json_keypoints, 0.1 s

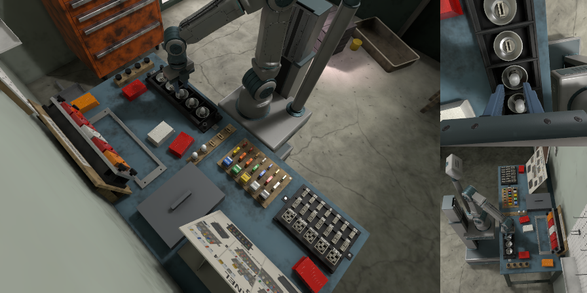R 315 -197 81, 0 0 -100, -100 9 0, 32. Base. Camera 713 377 873, -36 -30 -88, -71 70 5
{"arm": {"points": [315.2, -196.9, 200.9, 340.7, -199.4, 80.8, 289.3, -194.8, 80.9]}, "base": [0.0, 0.0, 0.000]}

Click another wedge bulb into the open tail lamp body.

{"arm": {"points": [335.2, -150.4, 216.8, 360.4, -152.8, 96.7, 309.0, -148.2, 96.9]}, "base": [-0.1, 0.0, 0.000]}
